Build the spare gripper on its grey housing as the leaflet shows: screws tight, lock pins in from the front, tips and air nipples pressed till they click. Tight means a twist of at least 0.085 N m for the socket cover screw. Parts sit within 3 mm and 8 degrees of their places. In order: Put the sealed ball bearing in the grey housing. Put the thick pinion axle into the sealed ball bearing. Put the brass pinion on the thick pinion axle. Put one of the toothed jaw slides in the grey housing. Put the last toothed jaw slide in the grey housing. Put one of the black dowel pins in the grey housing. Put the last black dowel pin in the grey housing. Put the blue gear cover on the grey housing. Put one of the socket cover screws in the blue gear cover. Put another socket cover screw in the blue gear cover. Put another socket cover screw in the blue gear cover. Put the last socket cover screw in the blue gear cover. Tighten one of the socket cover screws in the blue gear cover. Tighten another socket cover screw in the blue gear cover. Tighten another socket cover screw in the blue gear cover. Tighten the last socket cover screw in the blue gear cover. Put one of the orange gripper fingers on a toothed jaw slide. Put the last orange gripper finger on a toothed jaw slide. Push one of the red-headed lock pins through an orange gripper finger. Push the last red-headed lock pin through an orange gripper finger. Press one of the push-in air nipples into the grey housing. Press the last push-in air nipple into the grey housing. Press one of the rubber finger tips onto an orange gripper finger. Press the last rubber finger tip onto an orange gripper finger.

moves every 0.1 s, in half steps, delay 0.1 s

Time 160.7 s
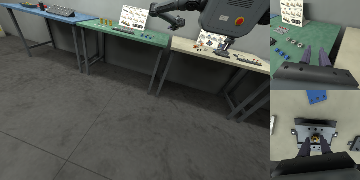C539 R792581597501600499600499496034e795479531 L617556647472544585595526518029e551514570

L387478488502474506500
L399480485502476506500
L411480483502478506500
L431482486502482506500
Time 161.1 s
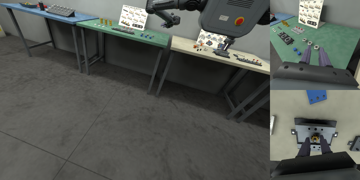C539 R792581597501600499600499496034e795479531 L594551643454541579589530536029e542508561

L449486488502486503500
L461488491501490502500
L470490492501492502500
L481496494
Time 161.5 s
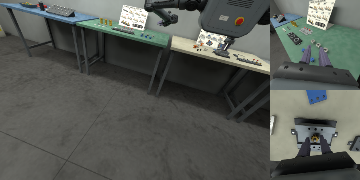C539 R792581597501600499600499496034e795479531 L583548641446539575584531544029e537505556

L492498499
hold
hold
R492488503500502500493
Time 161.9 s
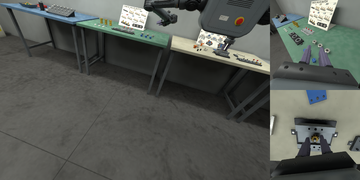C539 R792581597501600499600499496034e795479531 L581548640445538574583531545029e536504555

R482476509500508500500
R461470518500520500500
R441470528500532500500
R423474537500540500500
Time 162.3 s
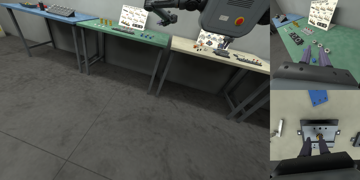C539 R786575600501600499599499485027e794478532 L581548640445538574583531545029e536504555

R409480542500544500500
R403488544500546500500e452500550
R404494545500546500500
R404498545500544500500
